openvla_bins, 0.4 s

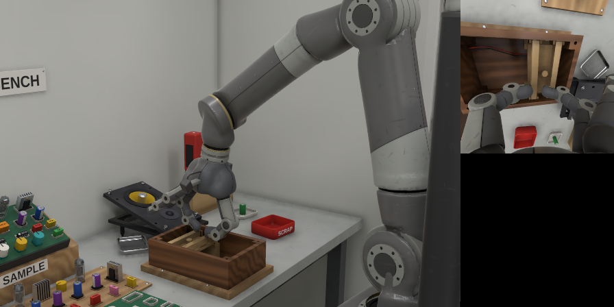R -62 173 1310, -16 93 33, -80 -32 51, 15, tips 0 -20 158, 30 125 157, 0 18 160, -30 125 157. Base. Camera 1341, 1 -97 -23

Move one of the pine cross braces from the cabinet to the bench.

128 136 130 128 128 128 28 128 128 128 128 128 128 128 128 128 128 128 128 128 128 128
